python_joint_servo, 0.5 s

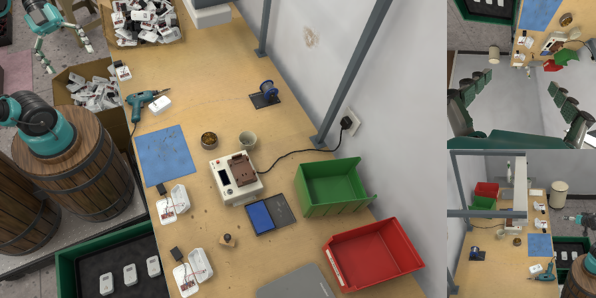R joints -26 -40 83 -49 101 -62, 435 -144 417, 16 -75 -64, 97 -1 25, 116. Camera 551 -955 1028, 22 48 -85, 90 -43 -1
arm.servo_j([-0.447, -0.700, 1.442, -0.863, 1.755, -1.079])
arm.gripper.move(0.116)

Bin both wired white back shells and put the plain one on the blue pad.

arm.servo_j([-0.409, -0.565, 1.616, -0.814, 1.802, -0.775])
